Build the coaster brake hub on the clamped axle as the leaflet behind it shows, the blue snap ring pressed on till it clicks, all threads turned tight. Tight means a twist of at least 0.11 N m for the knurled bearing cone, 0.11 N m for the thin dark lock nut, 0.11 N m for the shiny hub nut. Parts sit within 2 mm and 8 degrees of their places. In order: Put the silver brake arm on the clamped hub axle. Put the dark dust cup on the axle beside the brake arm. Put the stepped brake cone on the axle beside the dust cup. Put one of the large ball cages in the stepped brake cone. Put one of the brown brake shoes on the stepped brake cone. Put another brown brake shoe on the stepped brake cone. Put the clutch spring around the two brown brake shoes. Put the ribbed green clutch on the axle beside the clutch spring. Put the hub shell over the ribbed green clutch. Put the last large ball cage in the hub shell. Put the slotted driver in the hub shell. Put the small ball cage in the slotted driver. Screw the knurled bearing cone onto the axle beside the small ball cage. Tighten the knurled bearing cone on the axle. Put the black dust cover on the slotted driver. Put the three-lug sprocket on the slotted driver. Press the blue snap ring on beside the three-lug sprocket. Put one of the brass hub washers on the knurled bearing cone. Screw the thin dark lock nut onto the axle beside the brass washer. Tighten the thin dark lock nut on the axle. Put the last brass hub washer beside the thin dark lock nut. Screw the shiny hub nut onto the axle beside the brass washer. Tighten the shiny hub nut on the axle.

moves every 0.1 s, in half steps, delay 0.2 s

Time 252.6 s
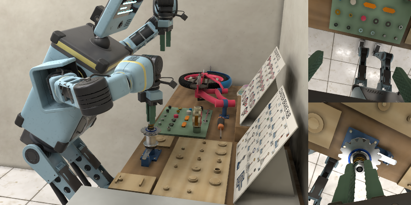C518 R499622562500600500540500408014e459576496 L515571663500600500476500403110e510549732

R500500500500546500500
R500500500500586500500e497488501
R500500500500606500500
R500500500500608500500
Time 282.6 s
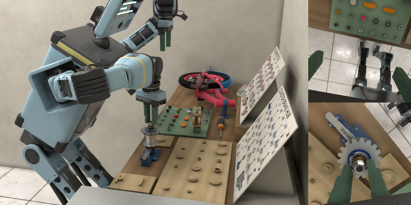C518 R499623562500600500426500567024e457568496 L515571663500600500476500403110e510549732

R500496500
R500478500
R499458496500500500510
R495446484
R491440468500502500527
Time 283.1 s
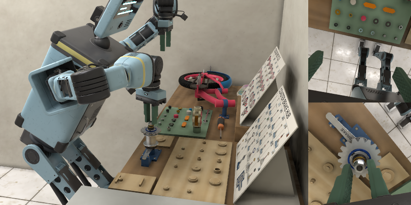C518 R499621562500600500427500568024e457568497 L515571663500600500476500403110e510549732

R488446452
R487458441500500500512e451494482
R487470448
R491478463
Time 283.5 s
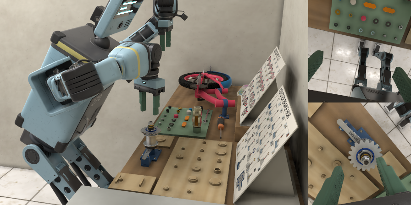C518 R497610555500600500427500568052e451565494 L515571663500600500476500403110e510549732

R495488482
hold
hold
hold
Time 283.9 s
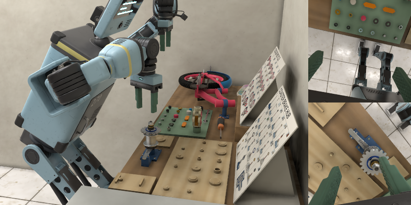C518 R495604547500600500427500568060e443565491 L515571663500600500476500403110e510549732

hold
hold
hold
hold
